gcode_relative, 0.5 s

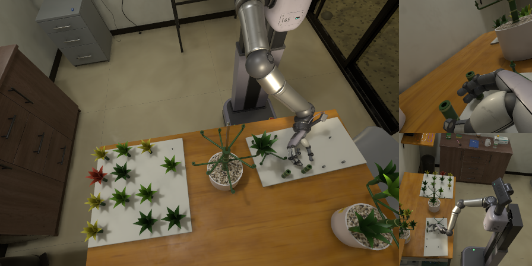R 614 -46 68, 93 21 -31, 22 -97 0, 35, tips 12 16 104, 20 63 106, 5 63 105, -8 34 55. Base. Camera 827 -409 807, -48 -1 -88, 13 99 -9

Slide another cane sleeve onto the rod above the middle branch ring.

G91 G1 X14.3 Y3.6 Z-6.0 A0.0 B0.0 C0.0 S35.3
